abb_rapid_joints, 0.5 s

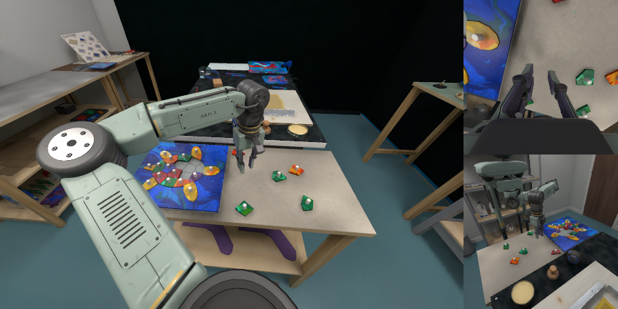R joints -59 109 80 113 -111 -92 -80, 657 -7 74, 0 0 -100, 40 -91 0, 27. Torso joints 617. Base. Camera 239 8 494, 74 6 -67, 9 -100 0
MoveAbsJ [-59.0,108.7,79.8,113.1,-111.2,-91.9,-80.0], vmax, fine, tool0;
g_MoveTo 26.9;
Set_torso [617.5];
Set_base [0.0,0.0,0.0];

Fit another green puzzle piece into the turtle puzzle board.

MoveAbsJ [-40.8,108.8,83.1,107.2,-110.1,-90.8,-78.1], vmax, fine, tool0;
